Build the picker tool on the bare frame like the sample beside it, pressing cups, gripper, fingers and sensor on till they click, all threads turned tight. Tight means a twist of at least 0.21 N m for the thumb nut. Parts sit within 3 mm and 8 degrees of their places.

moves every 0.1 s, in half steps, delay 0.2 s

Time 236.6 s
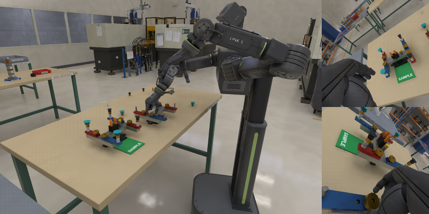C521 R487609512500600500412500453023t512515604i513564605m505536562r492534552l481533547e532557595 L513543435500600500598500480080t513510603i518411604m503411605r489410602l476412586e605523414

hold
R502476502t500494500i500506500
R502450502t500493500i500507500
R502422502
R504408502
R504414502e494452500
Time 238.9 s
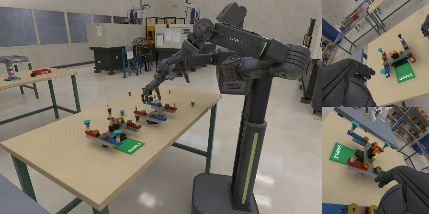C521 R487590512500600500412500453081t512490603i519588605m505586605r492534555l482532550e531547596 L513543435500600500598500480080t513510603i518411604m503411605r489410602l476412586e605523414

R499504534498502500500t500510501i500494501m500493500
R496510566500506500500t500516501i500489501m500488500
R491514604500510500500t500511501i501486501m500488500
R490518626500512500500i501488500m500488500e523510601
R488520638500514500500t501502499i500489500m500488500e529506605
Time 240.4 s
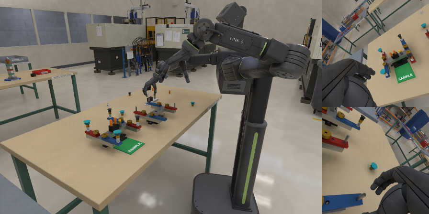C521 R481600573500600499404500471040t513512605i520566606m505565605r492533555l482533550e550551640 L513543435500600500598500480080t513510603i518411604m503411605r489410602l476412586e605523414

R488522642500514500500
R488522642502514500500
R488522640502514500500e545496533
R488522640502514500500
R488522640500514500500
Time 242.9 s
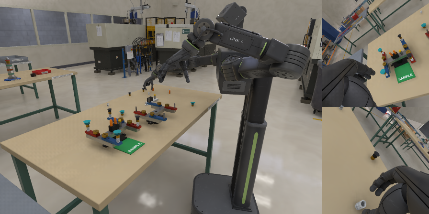C521 R473618668500600500400500503031t513518605i520561606m505561605r492534556l482533550e567557654 L513543435500600500598500480080t513510603i518411604m503411605r489410602l476412586e605523414

R502528500t500505500i500494500m500495500
Rt500505500i500494500m500495500
R502506500t500505500i500494500m500495500
Rt500506500i500493500m500495500
Rt500506500i500493500m500495500
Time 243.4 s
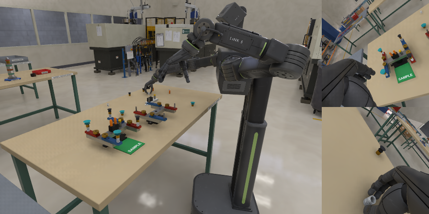C521 R473625667500600500400500503016t513525605i520552606m505554605r492534556l482533550e565561652 L513543435500600500598500480080t513510603i518411604m503411605r489410602l476412586e605523414

Rt500501500i500497500m500495500
Rt500501499i499499499
Rt501509498i499494498m500498499r500500499l500500499
Rt501515495i498492497m499497497r500500498l500500498
Rt501514496r500500497
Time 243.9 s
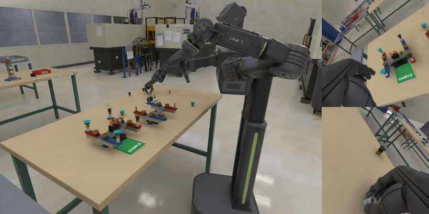C521 R473625667500600500400500502009t512526605i520547606m506548606r492534556l482533550e565561652 L513543435500600500598500480080t513510603i518411604m503411605r489410602l476412586e605523414

Rm500495498l501500498
Rm500494498r500500498l501500498
Rr500500498
R502498498
Rt502512496m500494497r500500498l500500498
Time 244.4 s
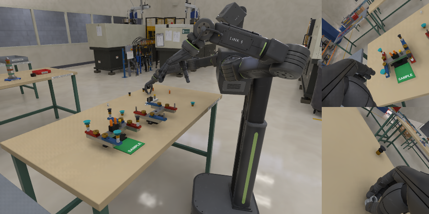C521 R473625667500600500400500502006t512529605i520546606m505550605r492534552l483533547e565561652 L513543435500600500598500480080t513510603i518411604m503411605r489410602l476412586e605523414

Rr500500498
Rt502513496r500500498l500500498
Rr499500498l500500498
Rm500494497r499501498l500501498
hold
R502482498t502514495i498493497m500493497r500501499
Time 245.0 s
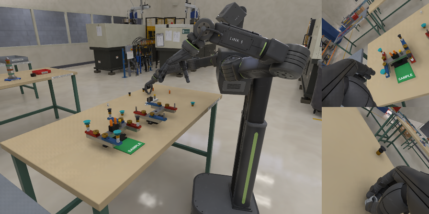C521 R473625667500600500400500502006t512529605i520546606m505549605r492534549l482533544e565561652 L513543435500600500598500480080t513510603i518411604m503411605r489410602l476412586e605523414

R502450494r500501499l500501499
R503426472
R508420436i498492497r500501499e525452525
R511432400500500502500t502515495e523454523
R514450375r500501500
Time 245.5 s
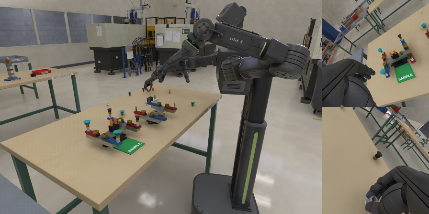C521 R472618665500600500400500503006t512530605i520546606m505550605r492535547l482535543e567558654 L513543435500600500598500480080t513510603i518411604m503411605r489410602l476412586e605523414

R516464361
R513472356498500502500
R513476356
R514478358
R514476358e467492481
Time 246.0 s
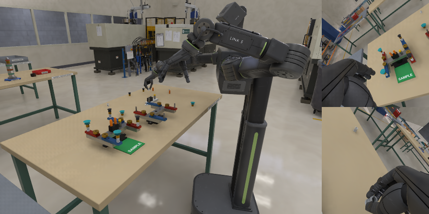C521 R474608641499600501400499503006t512530605i520546606m505550605r492536547l482535542e570551657 L513543435500600500598500480080t513510603i518411604m503411605r489410602l476412586e605523414

R514476358500500502500
R514476358
R514476358
R514476360498500502500
R514476360e436498444
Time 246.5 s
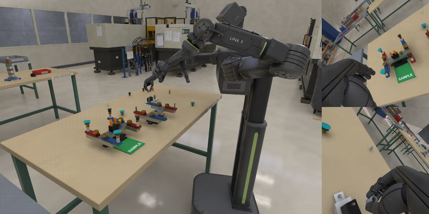C521 R477603609497600501400497503005t512530605i520546606m506550605r492536547l482535542e563551653 L513543435500600500598500480080t513510603i518411604m503411605r489410602l476412586e605523414

R516476359e436496440
R516476359500498502500e432494428
R514478371e436490426
R511480394e446480434
R510486426e465476455
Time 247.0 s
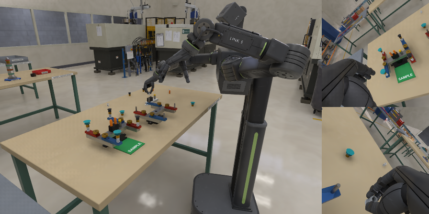C521 R479599579496600500400496503005t512530605i520546606m506550605r492536547l482535542e550550641 L513543435500600500598500480080t513510603i518411604m503411605r489410602l476412586e605523414

R507492462498500502500e479480473
Re492492488
Rt502514495m499492496
R502498502
hold
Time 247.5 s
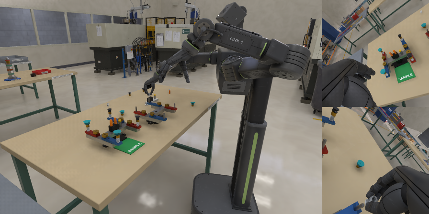C521 R480597566495600500400495503005t512530605i520546606m505550605r492536547l482535542e543547632 L513543435500600500598500480080t513510603i518411604m503411605r489410602l476412586e605523414

hold
hold
hold
R502500504
hold
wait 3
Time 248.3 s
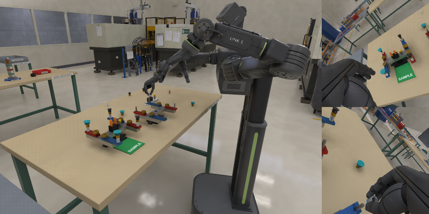C521 R480597567495600500400495502005t512530605i520546606m505549605r492536547l482535542e543547633 L513543435500600500598500480080t513510603i518411604m503411605r489410602l476412586e605523414

R504502500500500498500
R504508500498500498500
R504512498
R502514500498500498500
R502512500
R502512502
R504512500
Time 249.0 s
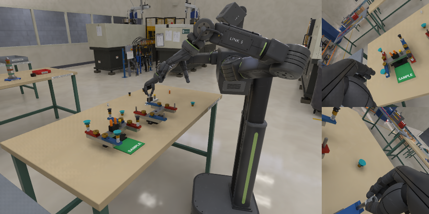C521 R480599566496600499400496503005t512530605i520546606m505549605r492536547l482535542e543548632 L513543435500600500598500480080t513510603i518411604m503411605r489410602l476412586e605523414

R504514502
R502514500
R502514502
R502514502
R502514502
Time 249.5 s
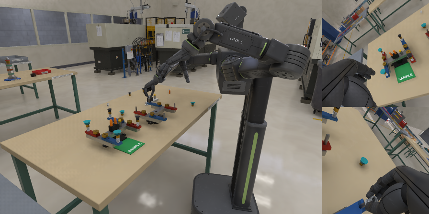C521 R480602566497600499400497503005t512530605i520546606m505549605r492536547l482535542e543550632 L513543435500600500598500480080t513510603i518411604m503411605r489410602l476412586e605523414

R502514502t501514495i499493498
R504514500
R504514500
R502512502
R502512502
